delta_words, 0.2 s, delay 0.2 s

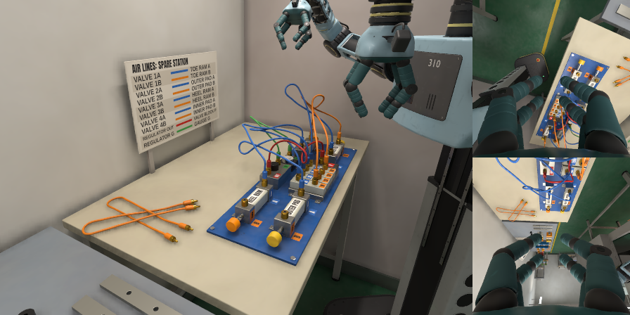R 160 34 933, -27 77 -58, 90 0 -43, 26, tips 19 -21 131, 19 21 131, -19 21 131, -19 -21 131. L 243 130 508, 0 100 0, -98 0 20, 26, tips 18 21 131, 19 -21 131, -19 -21 131, -19 21 131. Base. Camera 495, -1 40 92, 100 2 0

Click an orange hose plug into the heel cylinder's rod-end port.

R right 3 up 1 near 2 tipaway 0 open 1i500500500m500499500r500500500 L right 3 up 1 near 1 tipaway 0i500499500m500500500r500500500 B534490465
